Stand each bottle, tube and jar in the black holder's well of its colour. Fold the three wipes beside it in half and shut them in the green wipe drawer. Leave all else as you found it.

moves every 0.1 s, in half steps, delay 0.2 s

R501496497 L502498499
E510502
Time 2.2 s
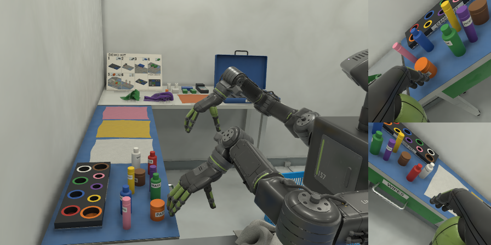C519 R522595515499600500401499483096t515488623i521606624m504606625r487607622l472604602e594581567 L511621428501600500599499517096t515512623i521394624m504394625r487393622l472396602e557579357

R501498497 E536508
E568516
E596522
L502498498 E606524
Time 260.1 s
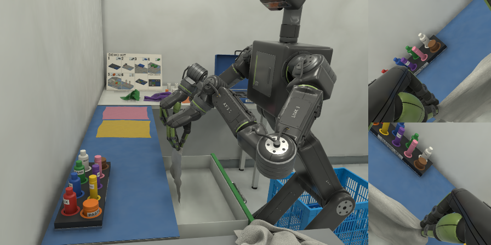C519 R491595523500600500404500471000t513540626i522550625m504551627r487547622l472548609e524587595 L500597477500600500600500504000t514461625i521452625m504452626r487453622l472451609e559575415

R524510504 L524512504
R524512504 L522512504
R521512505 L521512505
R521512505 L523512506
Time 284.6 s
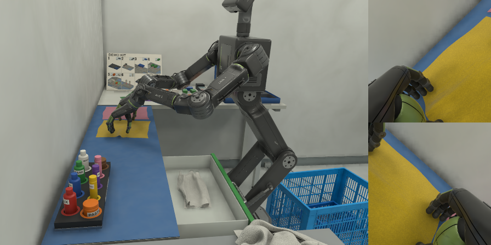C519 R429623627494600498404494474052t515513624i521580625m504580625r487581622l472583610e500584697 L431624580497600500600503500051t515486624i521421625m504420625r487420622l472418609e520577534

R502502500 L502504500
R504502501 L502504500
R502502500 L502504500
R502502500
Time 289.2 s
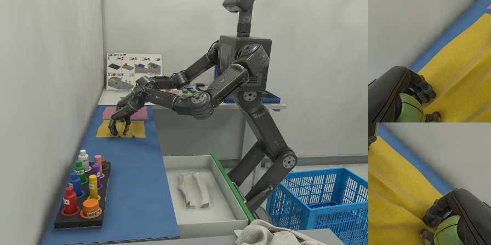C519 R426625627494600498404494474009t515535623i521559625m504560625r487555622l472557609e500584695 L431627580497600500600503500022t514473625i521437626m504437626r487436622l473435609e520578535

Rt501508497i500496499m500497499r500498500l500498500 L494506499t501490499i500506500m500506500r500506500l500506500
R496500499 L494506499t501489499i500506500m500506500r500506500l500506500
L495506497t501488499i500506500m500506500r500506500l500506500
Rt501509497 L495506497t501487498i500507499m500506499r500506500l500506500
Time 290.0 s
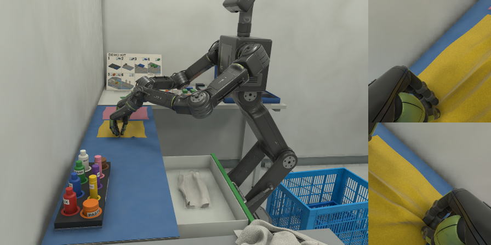C519 R426625627494600498404494474000t516540622i521554624m504556624r487553622l472555609e499584695 L430627580497600500600503500000t515467626i521451625m504452625r487450622l472449610e519577536

Ri500495498r500499500 Lt501487496i500501500
R500502500t501511496i500494498m500497499l500499500 Lt502479494i499506498m500504498
Rr500499500 Lt502474491i499509496m500505497
Li499510496
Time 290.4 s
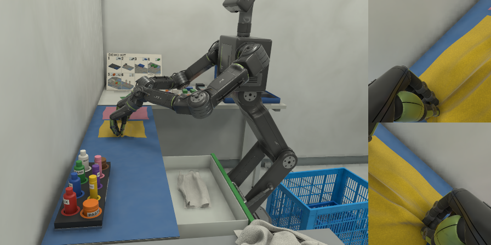C519 R426625627494600498404494474000t516540623i520554625m504555624r487552622l472554609e499584695 L430627580497600500600503500000t514464627i521451625m504453626r487453622l472451610e519577536

Rt501512496r500499500
Rl500499500
Rt501511497 Li498509496l500499500
Rt501509497i500495498 Lt501485495i498502499m500498499r500495500l499495500
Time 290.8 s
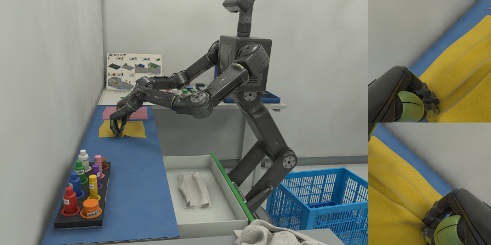C519 R426625627494600498404494474000t516539623i521554625m504555624r487551622l472553609e499584695 L430627580497600500600503500000t515462626i522451625m504453625r487453622l472451610e519577536

Rt500508497r500499500 Lt500501498i500490501m500486501r500487500l499487501
Lt501509498i500487500m500482500r500480500l499481500
Rt500507498i499496499 Lt501513498i499483500m501486500r500483500l501483500
Rt500506498m500498500 Lt500516499i499487500m500490500r500491500l501491499
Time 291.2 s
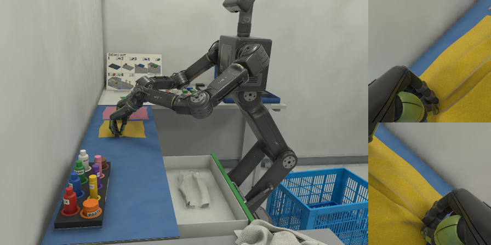C519 R426625627494600498404494474000t516540623i521554625m504555625r487550622l472552609e499584695 L430627580497600500600503500001t514462625i522446626m504445625r487444622l471443610e519577536

Lt500516500r500497500l501496499
Lt500513500i500495500m500497500r500499500
Rl501499500 Lt500510501i500498500
R501502502 L502496499
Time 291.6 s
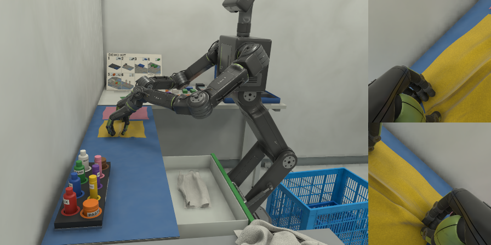C519 R426625626494600498404494474000t515539623i520554625m504554625r487550622l472552609e499584695 L429627580497600500600503500028t515475623i521432626m504432625r487431622l472430609e519577536

R501500502 L502488500t500500501i500502500m500501500r500506500l500506500
L502482500t500492500i500505499m500502500
R502498500 L502478500t500488499i500505499
R502496500 L502478499m500502499
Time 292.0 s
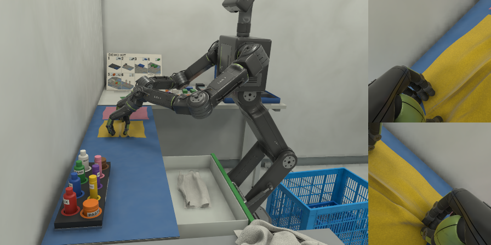C519 R426625626494600498404494474000t515539623i520554625m504554625r487550622l473551609e499584695 L429626580497600500600503500033t515480624i521431625m504432625r487434622l472432609e519577536

R500494500 L504480499t500502501i500497501m500498500r500494500l500494500
R500492500 L508484500500498500500
R502492500 L514488502
R502492500 L518492503500498498500
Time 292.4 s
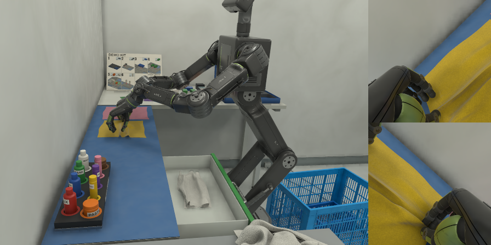C519 R426625627494600498404494474000t515539623i520554625m504554625r487550622l473551609e499584695 L430622579497600500600503500025t515473624i521433625m504433625r487433622l472432609e519576535

R502492500 L518494501500496498500
L518494501
R502494500 L516496500500498498500
L510498501
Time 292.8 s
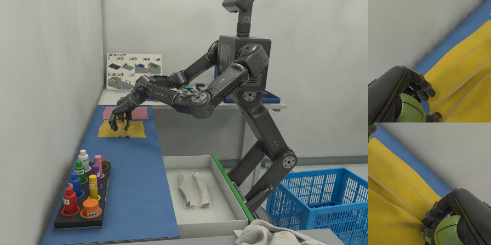C519 R426624627494600498404494474000t515539623i520554625m504554625r487550622l473551609e499584695 L433621580498600500600502503029t515475624i521432626m504431625r487430622l472429609e520576533

L506498501500498500500
hold
hold
L500502500500500502500t500505500i500494500m500495500r500495500l501495500
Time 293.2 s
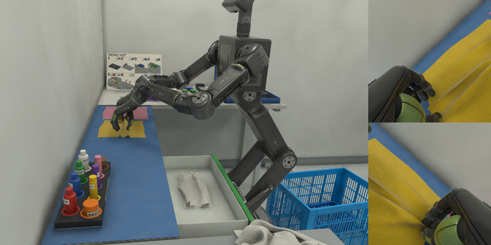C519 R426623627494600498404494474000t515539623i520554625m504554625r487550622l473551609e499584696 L435621580498600500600502504029t515475624i521432626m504431625r487430622l472429609e521577533

L498506500499500504500m500494500l501494500
L499508498499498506500
L499508498500498506500t500502500
L500508498
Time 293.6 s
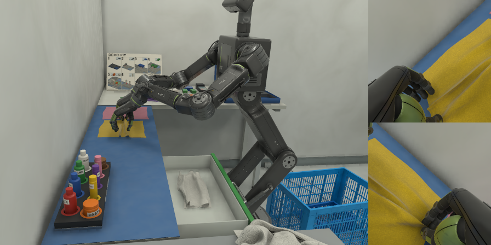C519 R426623627494600498404494474000t515539623i520554625m504554625r487550622l473551609e499584696 L434622580496600499600504504038t515479624i521426626m504426625r487426622l473424609e521577533

L500510498500498502500
L500510500
L501510502500500502500
L502508500
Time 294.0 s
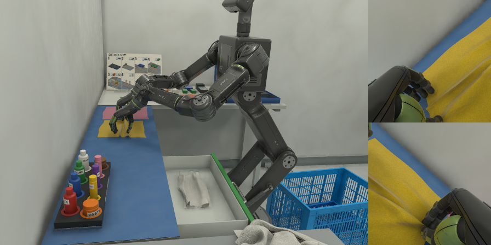C519 R426623627494600498404494474000t515539623i520554625m504554625r487550622l473551609e499584696 L434624579494600499600506506040t515480624i521426626m504425625r487426622l473423609e523579533

L502510499
L502510499
L502508500
hold
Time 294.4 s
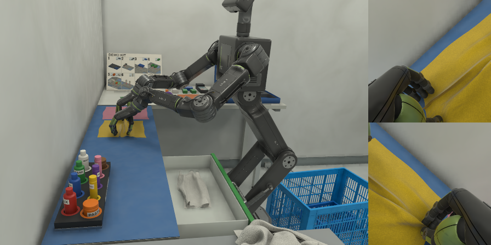C519 R426623627494600498404494474000t515539623i520554625m504554625r487550622l473551609e499584696 L434627579493600499600507505040t515481624i521426626m504425625r487426622l473423609e523580534

L502508499
hold
hold
L502508499t500489500i500511500m500511500r500506500l500511500
L500508500t501496500i500503500m500501500l500506500
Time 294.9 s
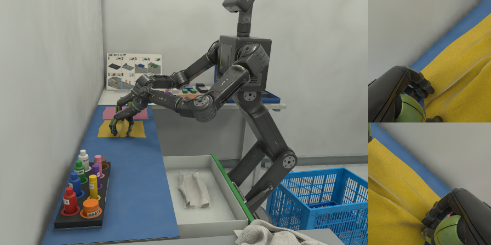C519 R426623627494600498404494474000t515539623i520554625m504554625r487550622l473551609e499584695 L433627579493600500600507505040t515481624i521426626m504425625r487426622l473423609e523580534

L498508500t501488498i500506498m500502499r500506500l500506500
L495508497t502479496i500508498m500503499r500506500l500504500
L495508497t502477495i500509498
L494506499
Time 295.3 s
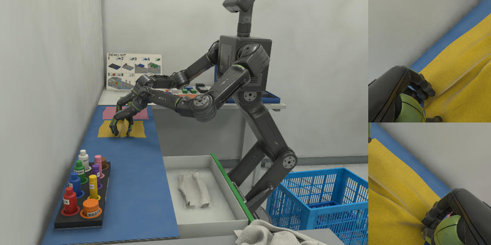C519 R426623627494600498404494474000t515539623i520554625m504554625r487550622l473551609e499584695 L433627579494600500600506505033t514479624i521433625m504429625r487432622l473431609e523580534

L496502501t501490497i500504499m500504499r500503500l500503500
Li500503499r500503500l500503500
Li500502500m500502500r500503500l500503500
L502498500t500498500i500502500m500502500r500503500l500502500
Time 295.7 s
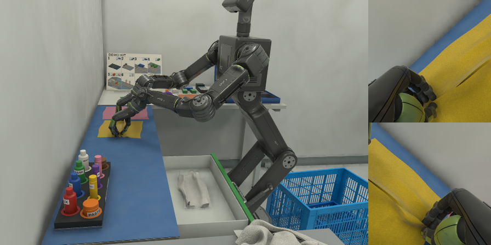C519 R426623627494600498404494474000t515539623i520554625m504554625r487550622l473551609e499584695 L432628579494600499600506505004t516458620i521442623m504436623r487437622l473435609e522580535

hold
Lt500499500r500502499l500502500
L502500500t500501501i500501500r500502499l500502500
L502498500t500503502m500500501r500501500
R502494500 L502492500t500507502i500496501m500497501r500497501l500497501
R500490500 L502484500t499516503i500488502m500491502r500490501l500490501
